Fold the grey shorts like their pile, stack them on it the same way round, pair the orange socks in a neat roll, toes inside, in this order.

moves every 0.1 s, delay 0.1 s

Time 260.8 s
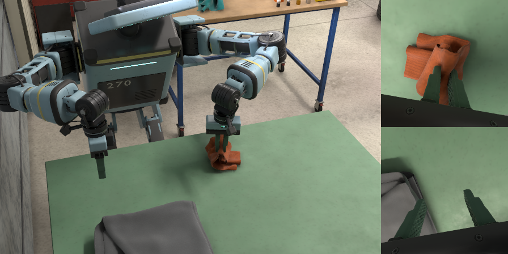C537 R438740517502600491476509597061e369697556 L528764570492600500400492498013e575698633

L498492501500500516500
L497493500499500516500
L496497500500500516500
L495499500500500516500
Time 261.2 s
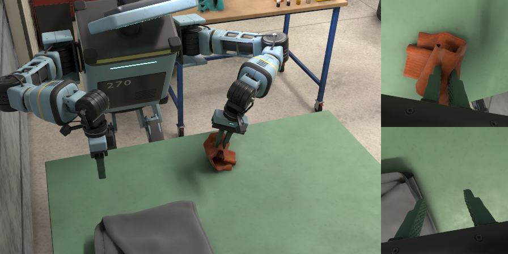C537 R438740517502600491476509597061e369697556 L527761570469595499405469498013e579702639

L495501500500500517500
L494502500500500516500
L494503500500500515500
L494502500500501515500
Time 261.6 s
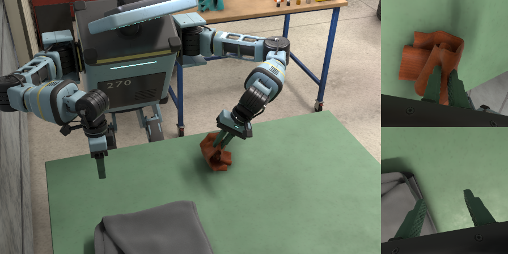C537 R438740517502600491476509597061e369697556 L525761570447585499415447498013e581708643

L494503500500500514500
L494504500500500512500
L494506500500500510500e501507503
L494506500500500509500
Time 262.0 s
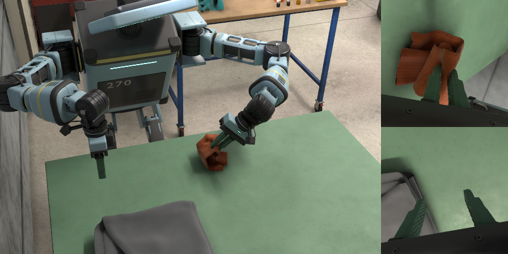C537 R438740517502600491476509597061e369697556 L522763570430572499428430499013e582714644

L497504500500500506500
L499501500
hold
hold
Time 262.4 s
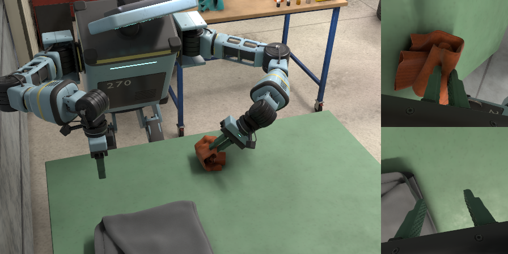C537 R438740517502600491476509597061e369697556 L521764570427568499432427498013e582715644

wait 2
L499502500
L499504500500501501500
L498505500500501502500
L498506499500501503500
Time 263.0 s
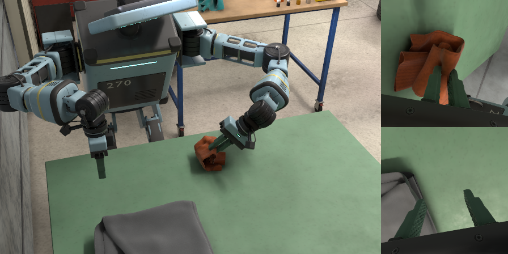C537 R438740517502600491476509597061e369697556 L521765570426568500432426499013e582716644

L498506499
L498506500500502502500
L498505500500502502500
L499504500500501502500
